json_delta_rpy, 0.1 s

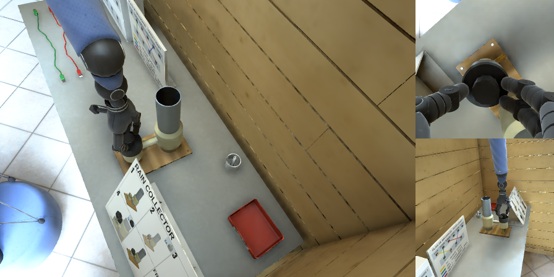R 485 -637 191, 0 -1 -100, 96 26 0, 47, tips 0 -36 176, 15 34 178, -15 34 178. Base. Camera 178 -982 971, 49 12 -87, 43 -89 12

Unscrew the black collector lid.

{"arm": {"position": {"x": -0.2, "y": -0.3, "z": -0.1}, "grip": 0.26, "thumb": {"thumb_x": 0.0, "thumb_y": -6.0, "thumb_z": 0.0}, "index": {"index_x": 0.0, "index_y": 6.0, "index_z": 0.0}, "middle": {"middle_x": 0.0, "middle_y": 7.0, "middle_z": 0.0}}}
